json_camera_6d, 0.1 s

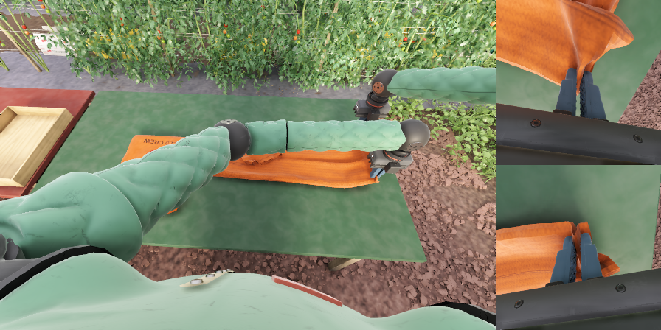R 468 -159 908, 2 55 83, 100 4 -5, 8. L 455 33 781, 3 56 83, 100 3 -5, 7. Base. Head 8 56. Camera 743, -1 -55 -83
{"right": {"position": [0.468, -0.159, 0.908], "rotation": [0.059, -0.832, 0.552, 0.998, 0.038, -0.049], "gripper": 0.008}, "left": {"position": [0.455, 0.033, 0.781], "rotation": [0.054, -0.831, 0.554, 0.998, 0.030, -0.052], "gripper": 0.007}, "base": [0.000, 0.000, 0.000], "head": [0.140, 0.976]}

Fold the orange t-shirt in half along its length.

{"right": {"position": [0.459, -0.172, 0.890], "rotation": [0.053, -0.832, 0.553, 0.998, 0.021, -0.064], "gripper": 0.006}, "left": {"position": [0.445, 0.020, 0.763], "rotation": [0.054, -0.830, 0.555, 0.998, 0.022, -0.065], "gripper": 0.006}, "base": [0.000, 0.000, 0.000], "head": [0.140, 0.976]}
